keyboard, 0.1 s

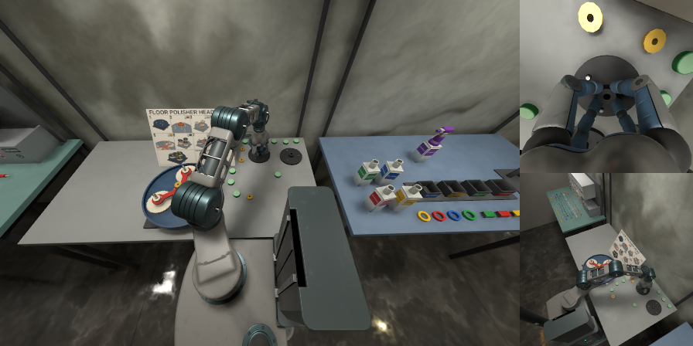R -5 715 716, 0 100 0, 48 0 88, 26, tips 0 -21 156, 22 0 157, 0 24 157, -22 0 157. Base. Head -90 52. Camera 744, 0 79 62, 100 0 0

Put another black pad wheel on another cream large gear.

> x15 thumb 0 -1 1 index 0 0 1
